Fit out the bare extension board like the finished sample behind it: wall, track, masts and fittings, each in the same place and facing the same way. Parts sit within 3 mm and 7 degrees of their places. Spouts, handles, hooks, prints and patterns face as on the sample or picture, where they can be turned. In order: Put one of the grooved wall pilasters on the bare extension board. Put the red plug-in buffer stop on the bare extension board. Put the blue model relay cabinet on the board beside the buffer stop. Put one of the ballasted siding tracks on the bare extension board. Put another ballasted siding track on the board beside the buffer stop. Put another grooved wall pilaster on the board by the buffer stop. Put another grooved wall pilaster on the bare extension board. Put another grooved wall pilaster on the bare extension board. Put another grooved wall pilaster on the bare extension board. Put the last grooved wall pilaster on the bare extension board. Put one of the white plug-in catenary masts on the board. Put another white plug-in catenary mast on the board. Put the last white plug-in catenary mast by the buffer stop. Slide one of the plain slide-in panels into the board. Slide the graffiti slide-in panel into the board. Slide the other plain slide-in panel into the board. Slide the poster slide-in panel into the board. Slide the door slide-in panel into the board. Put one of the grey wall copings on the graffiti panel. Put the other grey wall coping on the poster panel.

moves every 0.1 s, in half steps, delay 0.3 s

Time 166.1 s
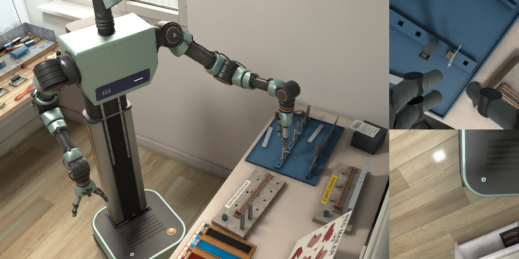C540 R373872563500600500582500558126t500425646i512574647m488574647e337765614 L585808596500600500497500400023t500521645i512481647m488481647e528758651

hold
L497498501
hold
hold
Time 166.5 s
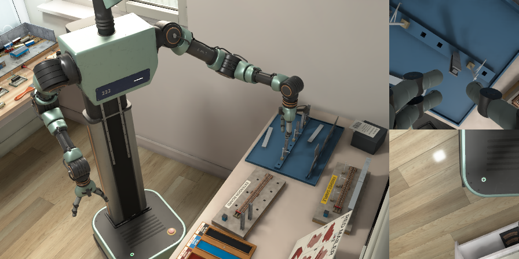C540 R373872563500600500582500558126t500425646i512574647m488574647e337765614 L588808601501600501498501400023t500521645i512481647m488481647e529756653

hold
L496496498
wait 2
L498498499
hold
